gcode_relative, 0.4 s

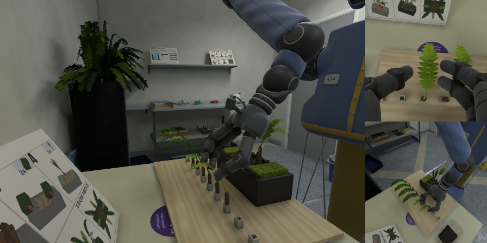R 798 145 937, 62 -7 -78, -3 -100 6, 42, tips 0 -33 176, 15 32 178, -15 31 178. Base. Camera 992 533 1132, -27 -94 -19, -96 28 -2

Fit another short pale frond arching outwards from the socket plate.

G91 G1 X3.9 Y-0.4 Z-0.7 A-0.1 B-0.5 C0.0 S29.7
M100 (thumb) 0.0 5.4 -0.9
M100 (index) 0.0 -3.6 -0.4
M100 (middle) 0.0 -4.3 -1.0
